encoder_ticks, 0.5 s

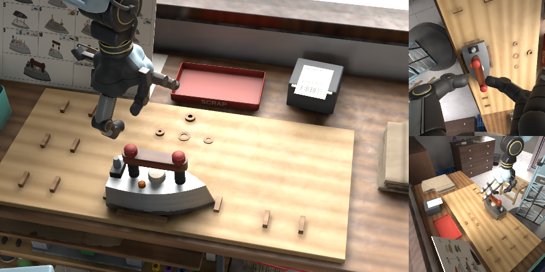R joints -1 17 -32 124 14 41 -5, 513 -232 232, 1 -1 -100, 81 -58 1, 32, tips 0 -29 158, 30 125 157, 0 26 160, -30 125 157. Torso joints 519. Base. Camera -401 -324 1088, 71 -5 -71, -8 -100 -2
2034,2247,1681,3459,2209,2517,1992,32,0,-29,158,30,125,157,0,26,160,-30,125,157,519,0,0,2048

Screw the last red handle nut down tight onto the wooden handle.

2035,2247,1681,3455,2208,2527,1992,32,0,-29,158,30,125,157,0,26,160,-30,125,157,519,0,0,2048
